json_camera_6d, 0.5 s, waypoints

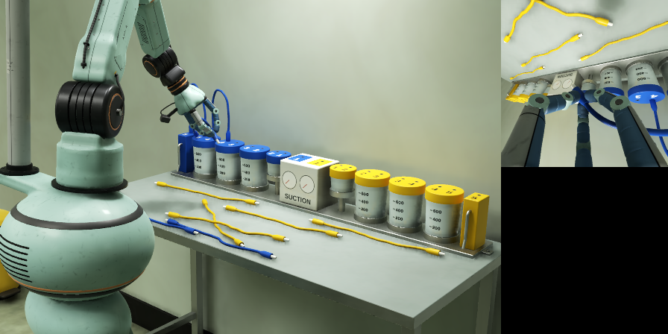R -112 -105 2034, 56 77 32, 2 -40 92, 9, tips 0 -16 143, 11 3 146, -10 3 145. Base. Camera 676, 0 -96 -27
{"arm": {"position": [-0.112, -0.105, 2.034], "rotation": [-0.830, 0.506, 0.237, 0.021, -0.396, 0.918], "gripper": 0.009, "thumb": [0.000, -0.016, 0.143], "index": [0.011, 0.003, 0.146], "middle": [-0.010, 0.003, 0.145]}, "base": [0.000, 0.000, 0.000]}

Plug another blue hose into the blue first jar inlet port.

{"arm": {"position": [-0.112, -0.105, 2.034], "rotation": [-0.830, 0.504, 0.240, 0.021, -0.402, 0.915], "gripper": 0.017, "thumb": [0.000, 0.002, 0.133], "index": [-0.021, -0.013, 0.121], "middle": [0.020, -0.012, 0.121]}, "base": [0.009, 0.008, 0.002]}
